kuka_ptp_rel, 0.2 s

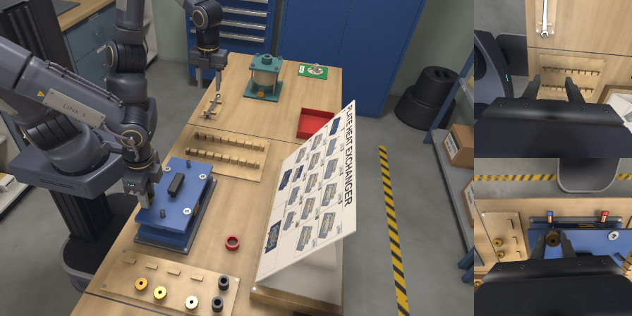R joints 42 13 41 125 -38 51 -161, 339 -267 106, 0 -1 -100, -9 100 -1, 29. L joints -41 12 -24 111 -16 65 115, 371 155 202, 0 0 -100, 100 0 0, 50. Torso joints 482. Base. Camera 668 -753 756, -15 72 -67, 97 24 4

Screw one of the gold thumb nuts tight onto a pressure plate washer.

R: PTP_REL {A1 -2.53, A2 -0.45, A3 -2.85, A4 0.00, A5 0.78, A6 -0.51, A7 16.96}
R: GRIP(0.0)
